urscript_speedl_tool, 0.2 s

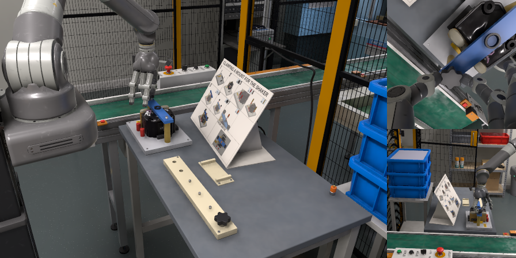R -177 539 1350, 0 100 0, -34 0 -94, 32, tips 0 -30 175, 30 99 175, 0 26 178, -30 95 176. Camera 1489, 0 46 89, 100 -1 0

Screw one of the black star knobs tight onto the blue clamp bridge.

speedl(in_tool([-0.003, -0.001, 0.001, 0.01, 0.00, 0.11]), a=5)
rq_move(225)
set_thumb([0.000, 0.000, 0.000])
set_index([0.000, 0.000, 0.000])
set_middle([0.000, 0.000, 0.000])
set_ring([0.000, 0.000, 0.000])
